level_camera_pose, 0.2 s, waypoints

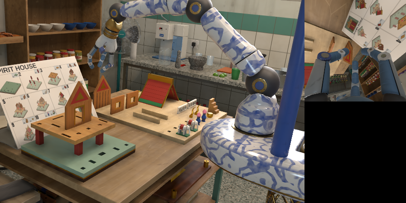R -206 309 1399, -31 93 21, -77 -38 51, 36, tips 0 -26 146, 23 13 147, -22 13 146. Base. Camera 555, 2 30 95, 100 -8 0
R448577600469593521423462551036t500500500i500500500m500500500 B500500500

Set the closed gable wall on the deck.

R449583626467592522424460551035t500499500
